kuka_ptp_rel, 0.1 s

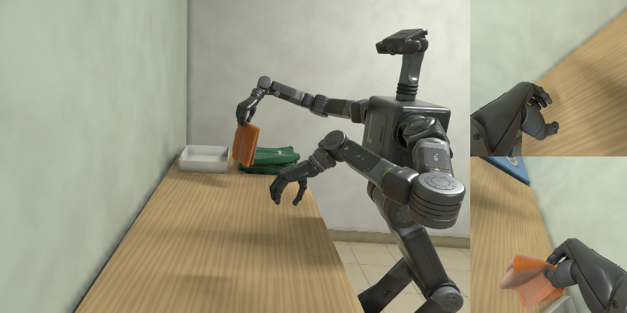R joints 76 65 -55 64 105 -78 -54, 531 -466 332, 12 1 -99, 65 76 9, 4, tips 12 41 123, 16 60 125, 4 61 126, -13 55 123, -27 54 109. L joints 53 70 -56 139 41 -78 65, 398 247 252, 14 0 -99, -99 1 -14, 40, tips 14 -19 124, 21 -74 125, 4 -75 125, -13 -75 122, -28 -77 110. Torso joints 378. Base. Camera 535 1233 678, 2 -96 -29, -100 -4 5

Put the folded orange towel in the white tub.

R: PTP_REL {A1 0.01, A2 -0.01, A3 0.02, A4 -0.10, A5 0.00, A6 -0.05, A7 -0.08}
R: GRIP(0.0)
L: GRIP(40.3)
